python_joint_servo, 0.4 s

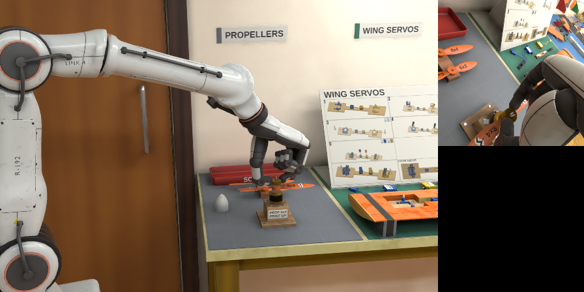R joints -11 0 108 -9 41 -14, 621 132 93, 0 -1 -100, 97 22 0, 10, tips 28 44 154, 25 87 157, 9 64 89, -14 61 79, -32 59 72. Torso joints 360. Camera 189 -828 517, 27 92 -29, 96 -30 -3
arm.servo_j([-0.189, -0.001, 1.881, -0.154, 0.711, -0.243])
arm.gripper.move(0.010)
arm.move_thumb(0.028, 0.044, 0.154)
arm.move_index(0.025, 0.087, 0.157)
arm.move_middle(0.009, 0.064, 0.089)
arm.move_ring(-0.014, 0.061, 0.079)
arm.move_little(-0.032, 0.059, 0.072)
torso.move(0.360)

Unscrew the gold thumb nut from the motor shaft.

arm.servo_j([-0.192, 0.008, 1.845, -0.169, 0.742, -0.243])
arm.gripper.move(0.035)
arm.move_thumb(0.022, 0.026, 0.165)
arm.move_index(0.022, 0.106, 0.165)
arm.move_middle(0.009, 0.063, 0.100)
arm.move_ring(-0.014, 0.058, 0.087)
arm.move_little(-0.031, 0.057, 0.078)
